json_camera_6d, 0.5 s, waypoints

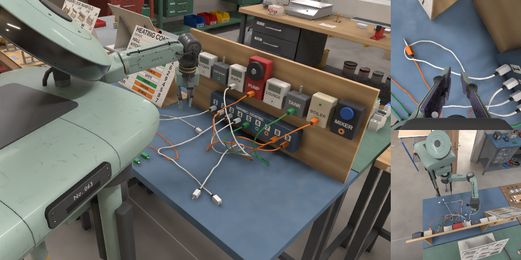R -41 -109 1317, -8 76 65, 98 -5 18, 22. Base. Camera 1558, 5 -85 -52
{"arm": {"position": [-0.041, -0.109, 1.317], "rotation": [-0.171, -0.653, 0.737, 0.982, -0.052, 0.182], "gripper": 0.022}, "base": [0.000, 0.000, 0.000]}

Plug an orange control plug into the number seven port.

{"arm": {"position": [-0.106, -0.103, 1.325], "rotation": [-0.762, -0.434, 0.480, 0.637, -0.373, 0.675], "gripper": 0.022}, "base": [0.000, 0.000, 0.000]}
